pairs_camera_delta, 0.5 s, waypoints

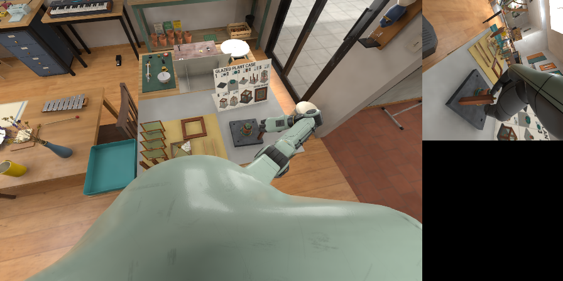R 324 -69 912, -10 0 100, -99 8 -10, 15, tips 20 32 148, 21 81 150, 8 53 89, -13 49 80. Camera 934, 0 -46 -89

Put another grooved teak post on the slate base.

position x=-45 y=-11 z=-39 rotation rx=-1.0 ry=+3.7 rz=+6.1 grip=+2 thumb thumb_x=+0 thumb_y=-2 thumb_z=+0 index index_x=-1 index_y=+2 index_z=+0 middle middle_x=-1 middle_y=+0 middle_z=-1 ring ring_x=+0 ring_y=+0 ring_z=+0
